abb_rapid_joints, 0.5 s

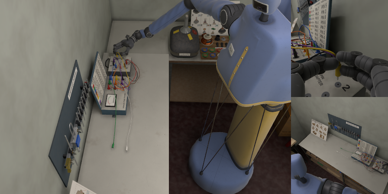R joints 5 70 -43 70 27 49 167, 726 -703 921, 80 60 -7, 59 -80 -5, 0, tips 0 -13 159, 15 3 160, -15 11 161. Torso joints 859. Base. Camera 898 1048 2503, -14 -62 -77, -97 24 -2
MoveAbsJ [4.8,70.1,-42.5,69.9,26.6,49.5,167.1], vmax, fine, tool0;
g_MoveTo 0.0;
Set_thumb [0.0,-13.2,159.0];
Set_index [15.2,2.9,160.3];
Set_middle [-15.2,11.3,161.1];
Set_torso [858.8];
Set_base [0.0,0.0,0.0];

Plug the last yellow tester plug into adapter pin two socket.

MoveAbsJ [4.8,69.5,-42.9,69.1,27.1,49.8,165.0], vmax, fine, tool0;
Set_thumb [0.0,-3.0,153.0];
Set_index [15.2,-4.2,155.3];
Set_middle [-15.2,1.3,155.9];
Set_base [0.1,0.0,0.0];
